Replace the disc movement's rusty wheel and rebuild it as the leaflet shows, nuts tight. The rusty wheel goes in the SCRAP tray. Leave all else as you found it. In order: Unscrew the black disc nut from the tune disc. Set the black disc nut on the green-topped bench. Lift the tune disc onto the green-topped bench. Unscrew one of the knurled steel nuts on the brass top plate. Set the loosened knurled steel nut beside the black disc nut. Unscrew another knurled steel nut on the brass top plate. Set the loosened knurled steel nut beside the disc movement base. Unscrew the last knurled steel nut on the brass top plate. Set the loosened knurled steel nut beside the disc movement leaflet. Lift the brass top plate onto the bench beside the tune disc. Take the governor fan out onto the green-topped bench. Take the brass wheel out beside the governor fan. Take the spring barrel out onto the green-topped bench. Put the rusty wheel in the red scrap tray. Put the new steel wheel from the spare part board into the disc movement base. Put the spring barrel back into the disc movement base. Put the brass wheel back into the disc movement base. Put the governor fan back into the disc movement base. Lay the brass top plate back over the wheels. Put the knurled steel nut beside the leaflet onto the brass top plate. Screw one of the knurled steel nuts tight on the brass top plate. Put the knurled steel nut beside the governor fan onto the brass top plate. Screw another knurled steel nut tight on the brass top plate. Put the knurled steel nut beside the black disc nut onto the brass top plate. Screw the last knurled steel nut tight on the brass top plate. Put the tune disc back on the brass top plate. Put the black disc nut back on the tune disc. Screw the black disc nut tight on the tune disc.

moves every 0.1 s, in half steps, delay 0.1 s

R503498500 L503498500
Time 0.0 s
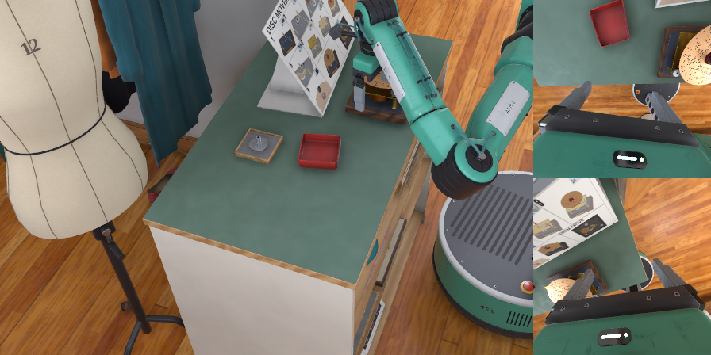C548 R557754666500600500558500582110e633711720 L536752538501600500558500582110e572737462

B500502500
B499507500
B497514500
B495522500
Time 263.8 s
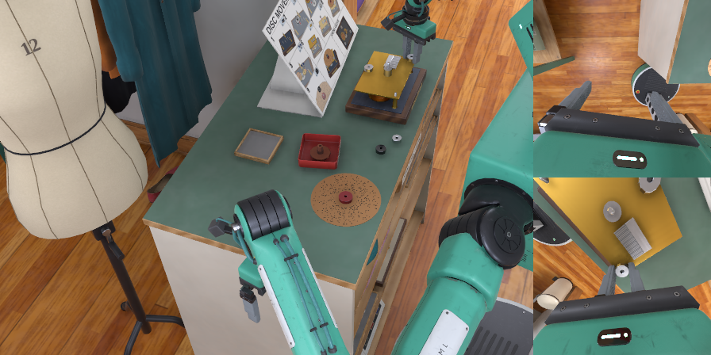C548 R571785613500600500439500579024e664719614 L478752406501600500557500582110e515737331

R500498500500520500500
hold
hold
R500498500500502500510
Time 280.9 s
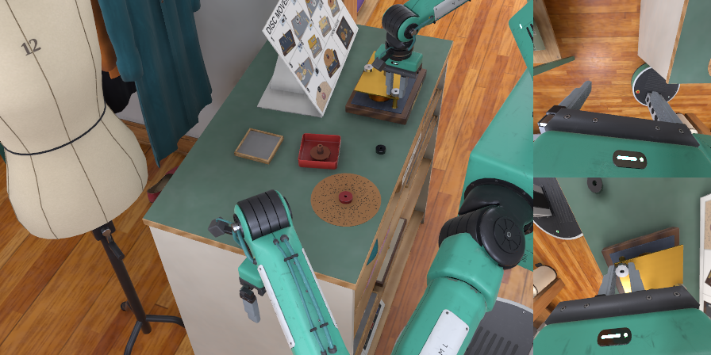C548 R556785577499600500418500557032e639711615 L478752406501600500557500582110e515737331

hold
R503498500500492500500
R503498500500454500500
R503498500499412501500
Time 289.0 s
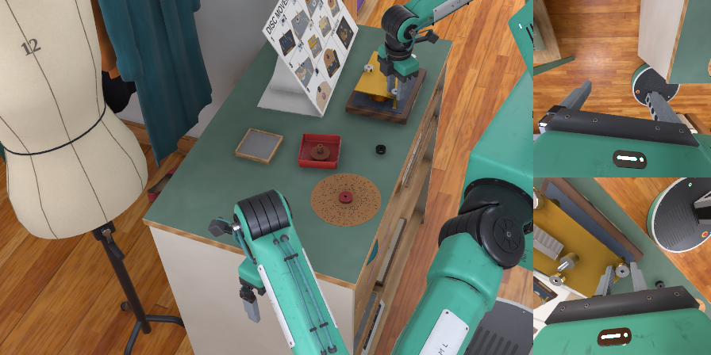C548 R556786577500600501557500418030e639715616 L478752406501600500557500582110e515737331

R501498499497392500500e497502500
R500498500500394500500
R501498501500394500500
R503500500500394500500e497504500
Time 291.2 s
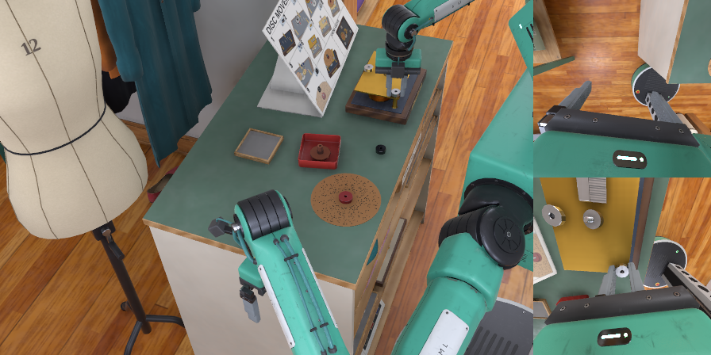C548 R556786577500600500597501477023e639717617 L478752406501600500557500582110e515737331

R500498500500600500500
R500500500500600500500
R500500500500598500500e496492499
R500500500500598500500
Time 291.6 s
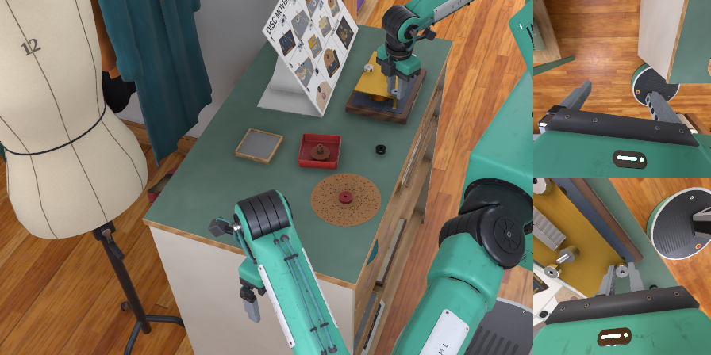C548 R556786577500600500554500416023e639716616 L478752406501600500557500582110e515737331

R500498500500600500500
R500498500501600499500e494496500
R501500501501600499500
R501498501500600500500e494494497
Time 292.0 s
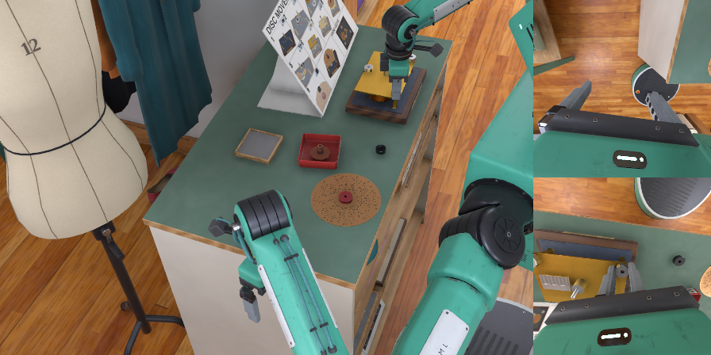C548 R556786577500600500481500402023e639715616 L478752406501600500557500582110e515737331

R501498501501600501500
R500498503503600500500
R500500503501598499500e493492499
R501500501501600499500
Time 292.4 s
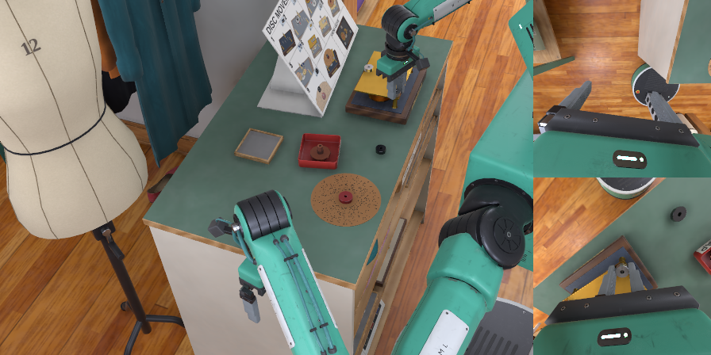C548 R556786577500600499419500442023e639714616 L478752406501600500557500582110e515737331

R501500501501600499500
R501498501501594499500e496492499
R501498501501586499500
R501498499501574501500
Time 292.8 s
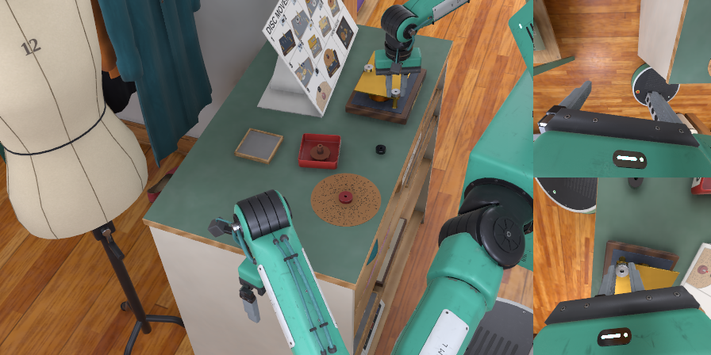C548 R556786577500600499401501510023e639713616 L478752406501600500557500582110e515737331

R501498499501560501500
R501498501500546500500
R501498501500532500500e494492497
R500498500500518500500
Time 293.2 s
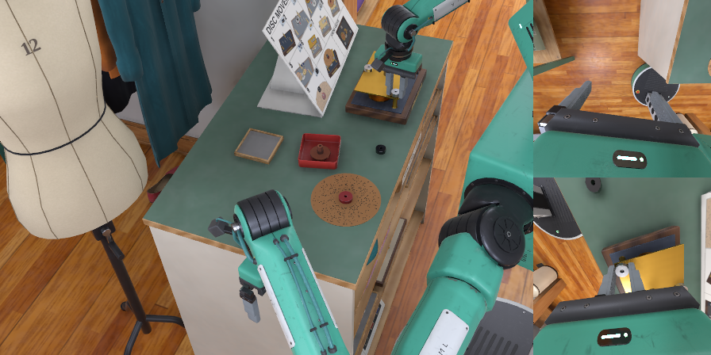C548 R556786577500600500415500553023e639712616 L478752406501600500557500582110e515737331

R500498500500508500500
hold
hold
R500498500500502500510
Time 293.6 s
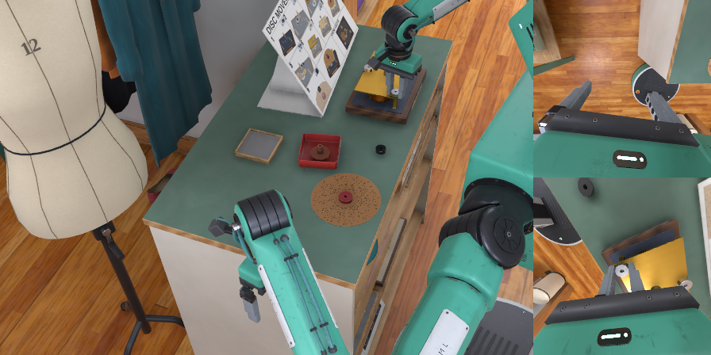C548 R556786577500600500420500560023e638711615 L478752406501600500557500582110e515737331

R500498500500500500508
hold
R503500500
R504492499
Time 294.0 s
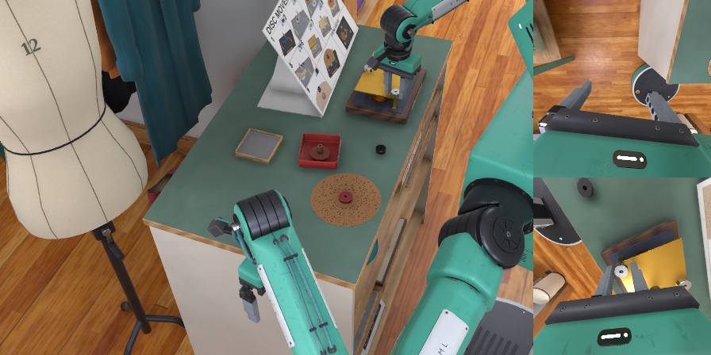C548 R555786577501600500420501560031e638711615 L478752406501600500557500582110e515737331

R504480499
R500458497499496501500
R497432491499486501500
R489428472500470500500
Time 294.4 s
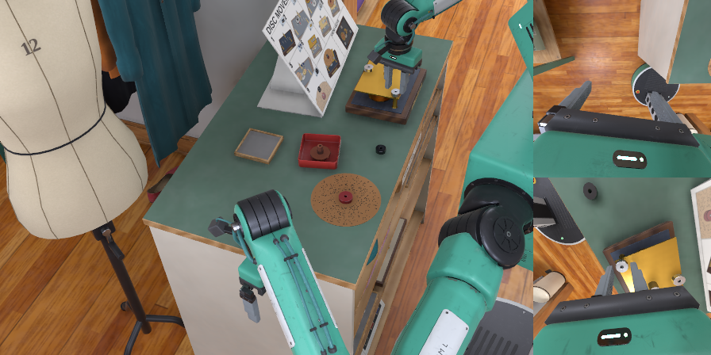C548 R555779576500600499418500558031e639710615 L478752406501600500557500582110e515737331

R473444445500454500500
R462472425500442500500e424470485
R457502416500438500500
R455520412500438500515
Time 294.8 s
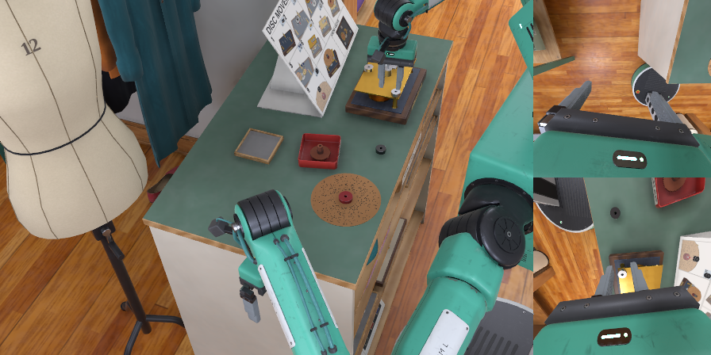C548 R549769563500600500403500524031e630703613 L478752406501600500557500582110e515737331

R457528411500438500500
R458528412499438501500
R457530411499438501500e400508464
R455530412499438501500e400512458
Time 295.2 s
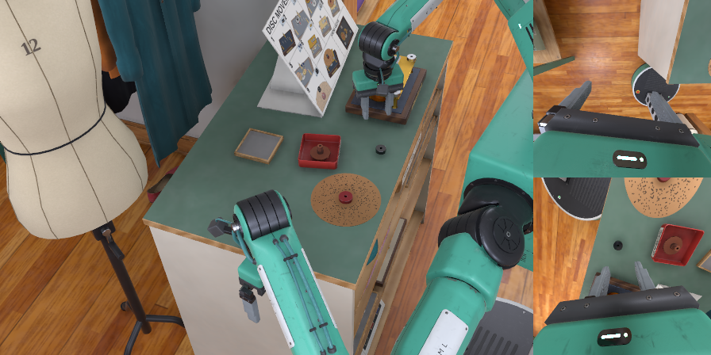C548 R538776544501600500403501477046e607704608 L478752406501600500557500582110e515737331

R455528412499438501500e403514453
R457528413499438501500
R458528415499438501500
R458530415499438501500
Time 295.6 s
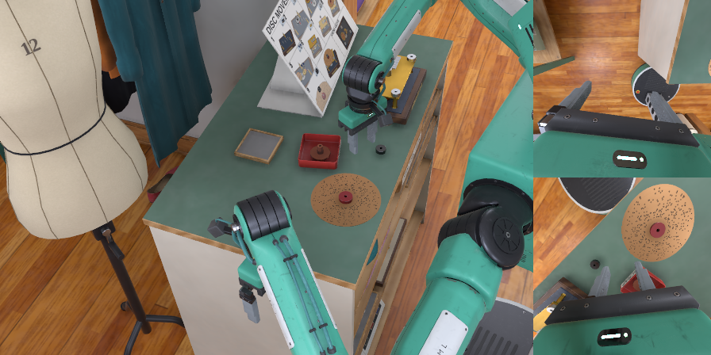C548 R528782524501600500425501434046e586706597 L477752406501600500557500582110e515737331

R459532416499442501500
R465538428499452501500
R475542449499470501500
R486540469500484503500
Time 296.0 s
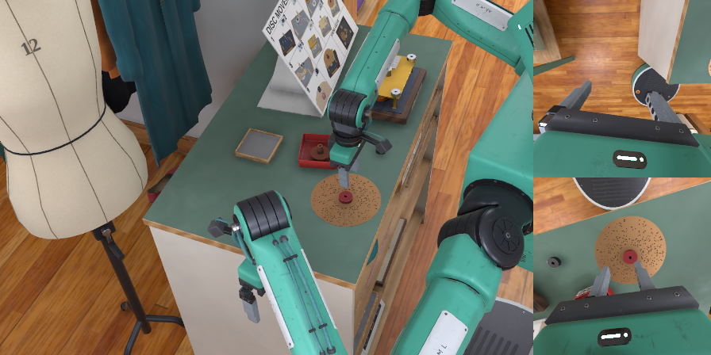C548 R519791507501600500456501410046e569713585 L477752406501600500557500582110e515737331

R496530487
R501516499
hold
hold
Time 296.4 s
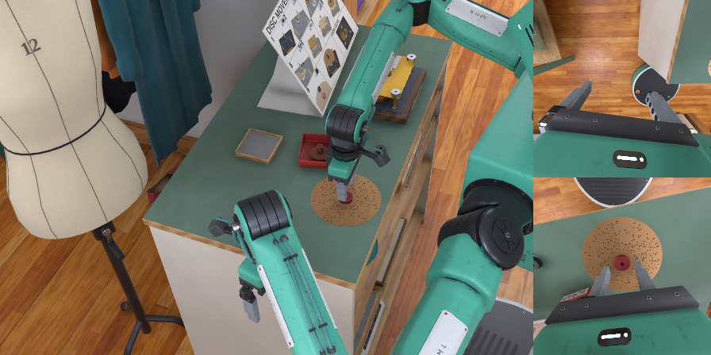C548 R518796504500600500461500408046e564717581 L478752406501600500557500582110e515737331

hold
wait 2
R501514501
R501528501
R501532501
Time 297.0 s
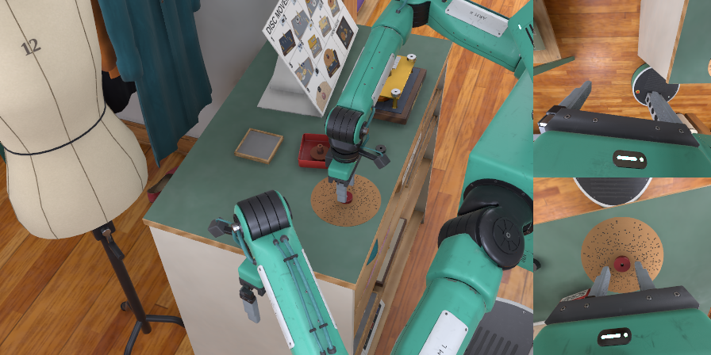C548 R518799504500600500460500408046e564718581 L478752406501600500557500582110e515737331

R501526501500500500500
R503514500
hold
hold
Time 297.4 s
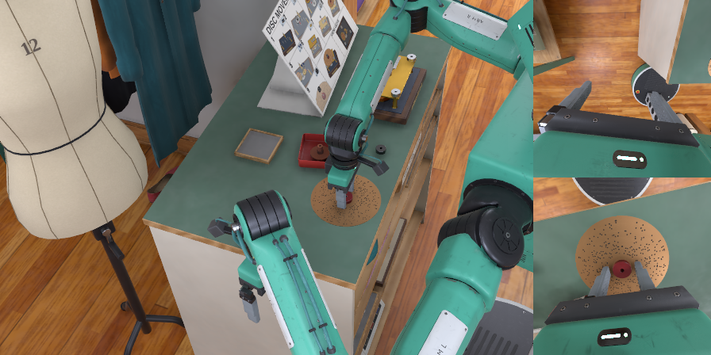C548 R517804504500600500460500408046e563721581 L478752406501600500557500582110e515737331

R503498500500500500460
R503498500500500500460
R503498500500500500460
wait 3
R503484500
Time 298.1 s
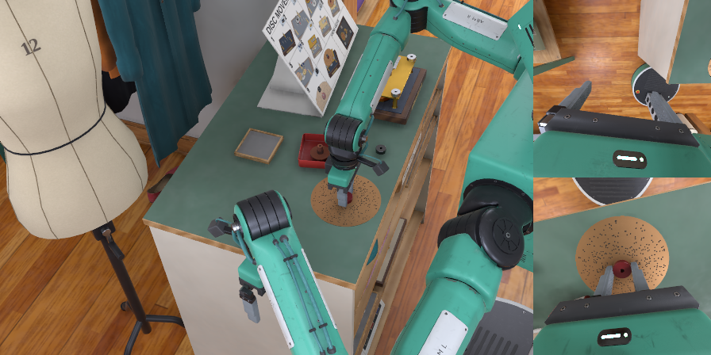C548 R517803504500600500460500408033e563721581 L478752406501600500557500582110e515737331

R503466503
R507440513e515462510
R513422524
R521420547
